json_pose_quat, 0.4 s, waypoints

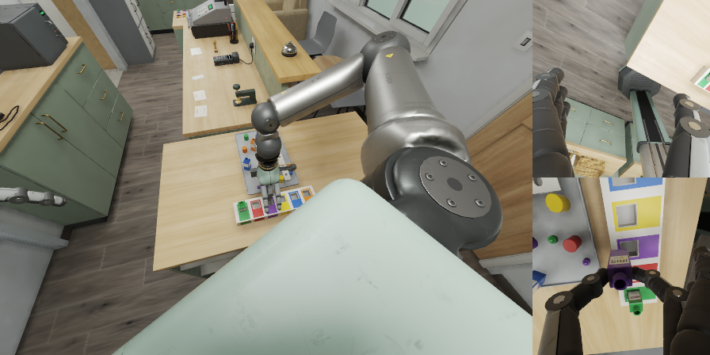R 370 -256 980, -3 2 -100, -90 44 4, 22, tips 0 -22 144, 23 87 140, 0 18 146, -23 90 139. L 490 269 1254, 0 0 -100, 0 -100 0, 126, tips 0 76 145, 23 -74 147, 0 -74 147, -23 -74 147. Base. Head -38 57. Camera 109 -44 1578, 43 -34 -84, -62 -79 0
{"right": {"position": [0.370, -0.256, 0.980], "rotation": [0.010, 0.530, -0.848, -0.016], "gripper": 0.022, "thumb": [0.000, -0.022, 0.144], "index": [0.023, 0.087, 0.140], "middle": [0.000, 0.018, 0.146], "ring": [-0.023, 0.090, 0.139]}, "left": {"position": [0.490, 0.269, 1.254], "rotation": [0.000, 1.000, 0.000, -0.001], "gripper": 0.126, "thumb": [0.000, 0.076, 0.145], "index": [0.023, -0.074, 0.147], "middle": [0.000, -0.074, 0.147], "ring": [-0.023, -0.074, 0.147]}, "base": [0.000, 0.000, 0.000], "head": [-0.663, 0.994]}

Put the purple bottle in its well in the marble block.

{"right": {"position": [0.350, -0.249, 0.974], "rotation": [0.013, 0.545, -0.838, -0.020], "gripper": 0.007, "thumb": [0.000, -0.006, 0.139], "index": [0.023, 0.080, 0.144], "middle": [0.000, -0.005, 0.136], "ring": [-0.023, 0.085, 0.142]}, "left": {"position": [0.491, 0.269, 1.253], "rotation": [0.000, 1.000, 0.000, -0.002]}}
